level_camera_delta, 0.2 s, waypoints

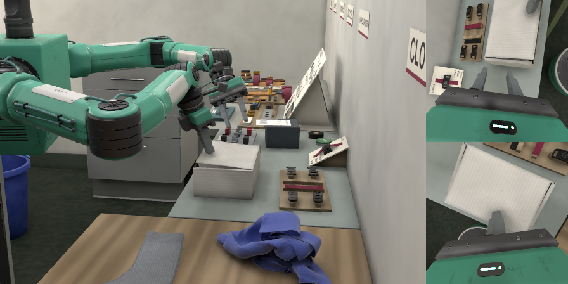R -11 410 1392, 33 93 15, 41 0 -91, 0. L 69 376 1566, 27 79 -55, -90 41 14, 44. Base. Camera 513, 0 27 96, 100 0 0

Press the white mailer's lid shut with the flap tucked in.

R500500500500500500500 L501501500500500500500 B500500500
